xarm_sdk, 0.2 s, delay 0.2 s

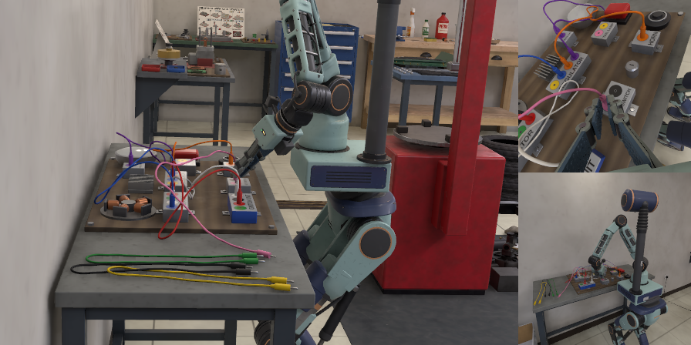R 270 213 82, 48 -48 -73, -77 -64 -9, 11. Base. Camera 440 2002 548, -12 -96 -25, -99 11 5
arm.set_servo_cartesian([269.6, 212.5, 81.6, -173.3, -42.7, -54.8])
arm.set_gripper_position(66)
base.move(0.0, 0.0, 0.0)

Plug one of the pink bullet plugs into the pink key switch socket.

arm.set_servo_cartesian([270.3, 212.4, 76.2, -173.2, -42.5, -54.8])
arm.set_gripper_position(0)
base.move(-0.1, -0.1, 0.0)
